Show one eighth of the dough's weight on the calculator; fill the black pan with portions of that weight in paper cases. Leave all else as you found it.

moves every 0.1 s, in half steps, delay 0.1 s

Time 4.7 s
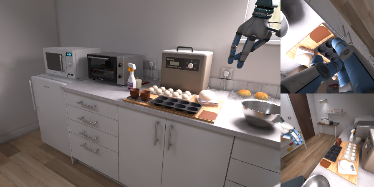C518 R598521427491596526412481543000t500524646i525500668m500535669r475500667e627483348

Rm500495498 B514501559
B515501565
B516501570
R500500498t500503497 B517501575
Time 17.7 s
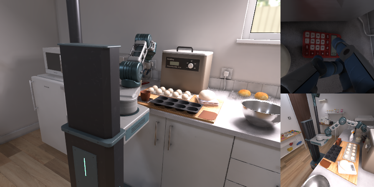C518 R510581651482579559597506523000t500524643i525500668m500534666r475500667e508511547

R476540530498476500500
R481544523498480500500
R487540513500486502500
R495534507
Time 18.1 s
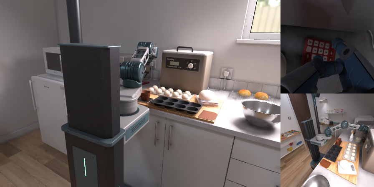C518 R505590656472580554592507538000t500524643i525500668m500534666r475500667e512525554

R498530502
R502534491
R508540482
R509528484
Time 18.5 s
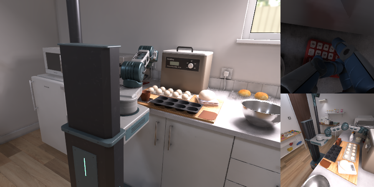C518 R505596656471579554592507539000t500524643i525500668m500534666r477500667e512526554

R505512493r496500501
R498486509r493500502
R494466518r491500502
R493470516t500501499r489500503
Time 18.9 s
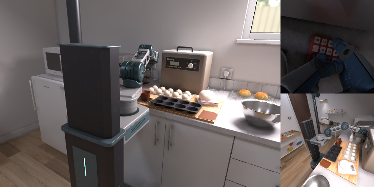C518 R506596655471579554592507538000t500524643i525500668m500534666r480500666e512526554

Rr495500501
Rr499500500
hold
Rr501500500
R508498506503500497500
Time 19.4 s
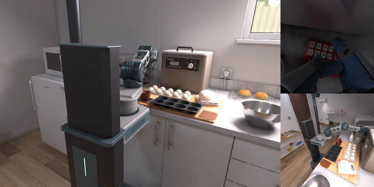C518 R505593657471579554592507538000t500524643i525500668m500534666r475500667e512527554

R523496519511502495500
R530500524514504497500
R527506519512504497500
R516518507508502498500
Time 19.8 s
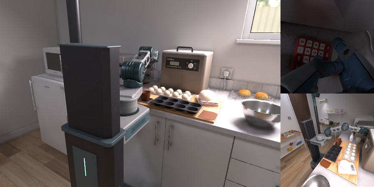C518 R510594661475575561593501537000t500524643i525500668m500534666r475500668e513529554

R510534492
R507534486
R506522490
R500500502r494500502
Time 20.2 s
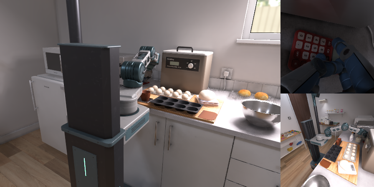C518 R511598659475574562593501537000t500524643i525500668m500534666r485500665e514528554

R495474513r487500503
R482464512499496504500r487500503
R464474496501488514500t500502498r492500501
R460492484502486518500r498500500
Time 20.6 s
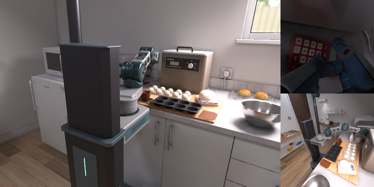C518 R506593660467573561591506541000t500524643i525500668m500534666r472500668e514529554

R468504485503488514500r502500499
R480518486502492510500t500502499
R498536484
R509536484
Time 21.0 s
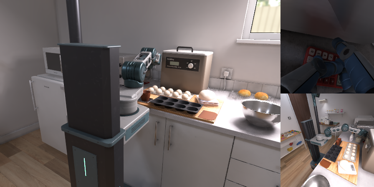C518 R503596657461570560588511546000t500525643i525500668m500534666r477500667e517530554

R506522490r501500500
R500498502r495500502
R494472512r491500503
R504462518499504496500t500501498r490500503
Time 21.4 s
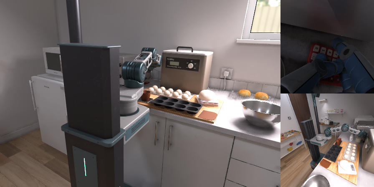C518 R503595658461570560588511545000t500525643i525500668m500535666r479500667e517530554

R526472517502510489500r492500502
R548488514503516485500r497500501
R556498510502518483500
R547504510503516485500
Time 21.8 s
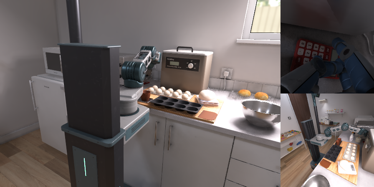C518 R511593660473572564593502537000t500524643i525500668m500535666r474500668e515526553

R534508507501512487500r499500500
R524518499500508492500
R513534487
R505536485t500502499
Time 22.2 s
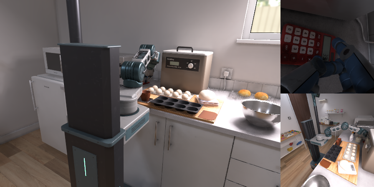C518 R517596660481573566595496532000t500524643i525500668m500534666r477500668e514525553

R502524489500500500500r495500501
R497502503
R493474514
R481464523498502502500r487500502
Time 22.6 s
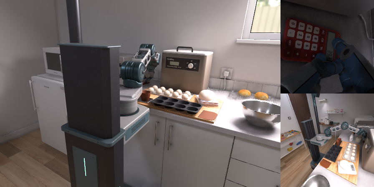C518 R517596660481573566595496531000t500525643i525500668m500535666r478500667e514524552

R458474524497502505500r494500501
R449494522495502507500
R460506515495504505500r501500500
R480518504r502500499
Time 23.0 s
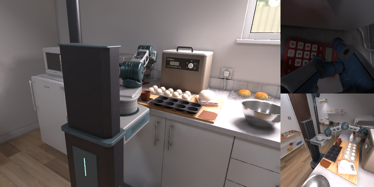C518 R509594664480574564596501529000t500525643i525500668m500535666r473500668e510527555

R495532489
R502534483
R504522489m500498499
R500500502r492500502
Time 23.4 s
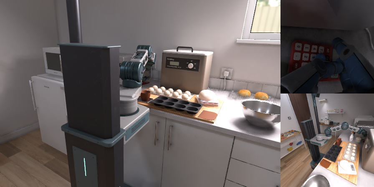C518 R508598662480574565596501529000t500525643i525500668m500535666r484500665e509526555

R497472513r488500504
R493464506494498501500t500501499r488500503
R492474481486492501500m500497500r495500501
R493488461480490500500r501500500
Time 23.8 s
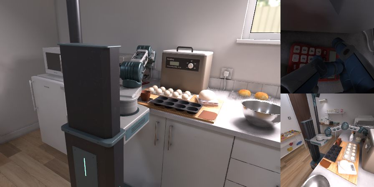C518 R507593661477578559595503532000t500525643i525500668m500535666r473500668e509527555

R493498452477490499500
R492504457480490500500
R493508469484492502500
R501518477490496500500r499500500
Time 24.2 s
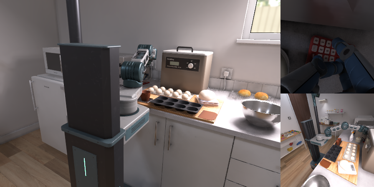C518 R506594653475584548593508536000t500525643i525500668m500535666r474500668e511526554

R505530476r501500500
R507530478
R505520487r503500499
R500500502r496500501
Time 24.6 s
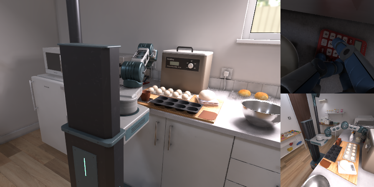C518 R507598649474585546593508537000t500525643i525500668m500535666r485500666e511523553

R493474516r492500502
R490466521
Rr493500501
Rr494500501
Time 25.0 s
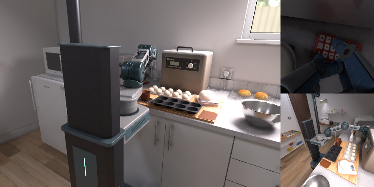C518 R505593652475585546593508537000t500525643i525500668m500535666r477500668e511526554

Rr498500500
R500498500
hold
hold
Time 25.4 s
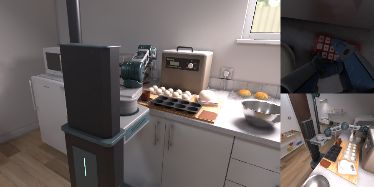C518 R505593652474585546593508537000t500525643i525500668m500535666r475500668e511526554

R502484498
R505464493
R509440486
R511428477500498498500
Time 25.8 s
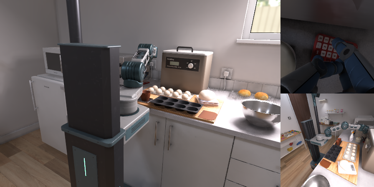C518 R506587651474585546593508537000t500525643i525500668m500535666r475500668e511522552

R520426461500494490500
R526432443500490482500
R532440423502486471500e460398431
R537450410502484465500e449400419
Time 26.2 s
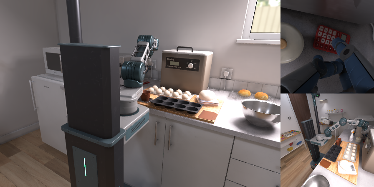C518 R512572640482587546591496542000t500525643i525500668m500535666r475500668e508505542

R532458403500482461500
R530462403498482464500
R521470411491476469500
R513476421485470477500
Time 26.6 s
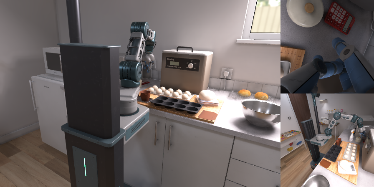C518 R518564620497590544580475555000t500525643i525500668m500535666r475500668e499490525

R506480427479468480500
R504482425478466482500
R497484423476466483500
R497488423476466483500
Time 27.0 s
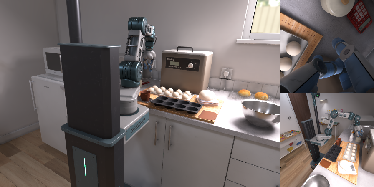C518 R519560602501596529559476577000t500525643i525500668m500535666r475500668e496486517

R494490426476466483500
R491492424478466484500
R490494420481464488500
R489496414482462494500
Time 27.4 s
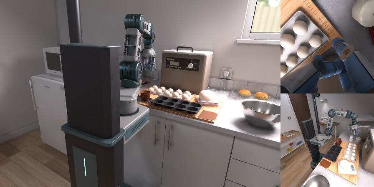C518 R518559588505598518538481591000t500525643i525500668m500535666r475500668e492483508

R489500412483460498500
R486502411485458499500
R484506411486458501500
R484506409486458501500
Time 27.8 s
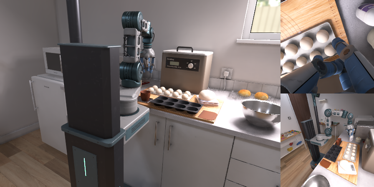C518 R514560567502600509506491599000t500525643i525500668m500535666r475500668e490482496

R484508411486458501500
R483508416486460501500
R487506433490468500500
R491504453492478502500
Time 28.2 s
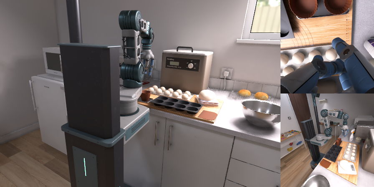C518 R512561552501600502483498598000t500525643i525500668m500535666r475500668e487483483

R495502477494488501500
R498500492
hold
hold
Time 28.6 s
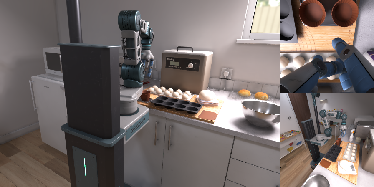C518 R511561549500600500477500597000t500525643i525500668m500535666r475500668e487483482

hold
Rt500496503i504500501m500501500r496500501
Rt500473517i521500502m500518501r479500502
Rt500437526i542500499m500542497r455500498
Rt500409516i551500493m500554491r445500492
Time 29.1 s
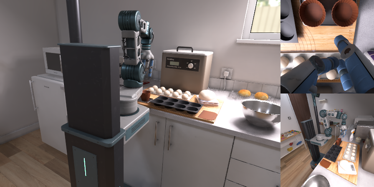C518 R511561549500600500478500597037t500495662i544500669m500552667r456500669e487483482

Rt500411498i545500490m500545489r452500488
Rt500445490i532500489r470500490
Ri518500493m500511496
Rt500491496m500503499
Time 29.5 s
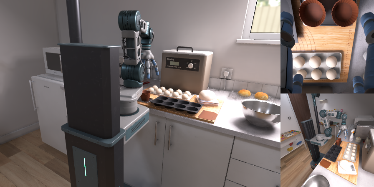C518 R511561549500600500478500597160t500410660i590500659m500595657r409500658e487483482

hold
R500508492t500510498i489500499m500487500r511500499
R500524480t500512499i488500500r511500500
R501540467i489500500m500489500r511500500
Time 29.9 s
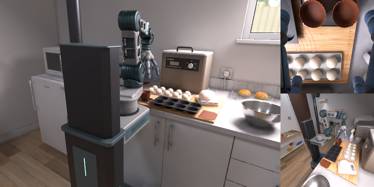C518 R511564546500600500478500597148t500417658i583500658m500584658r417500658e487484480

R503552456t500508499i489500499m500490499r511500499
R501558451t500511500i489500500m500488500r511500500
R501560449t500511500i489500500m500488500r511500500e478508476
R501550461t500511500i488500500m500488500r511500500e448504506
